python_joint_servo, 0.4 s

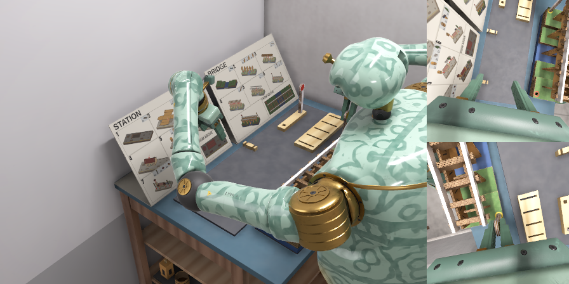R joints 90 96 -83 127 128 -96 -29, 345 -392 162, 2 21 -98, 100 -4 2, 11. L joints 81 8 -46 74 118 -127 7, 568 0 234, -1 -42 -91, -100 4 0, 62. Torso joints 276. Base. Camera -224 847 1037, 55 -59 -59, -75 -65 -5
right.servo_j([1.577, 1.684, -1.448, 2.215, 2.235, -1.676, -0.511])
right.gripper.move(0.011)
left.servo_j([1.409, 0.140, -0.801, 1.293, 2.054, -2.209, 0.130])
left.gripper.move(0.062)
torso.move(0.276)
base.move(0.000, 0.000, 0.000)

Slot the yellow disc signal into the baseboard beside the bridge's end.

right.servo_j([1.557, 1.677, -1.470, 2.205, 2.197, -1.635, -0.534])
right.gripper.move(0.007)
left.servo_j([1.409, 0.140, -0.801, 1.291, 2.053, -2.209, 0.130])
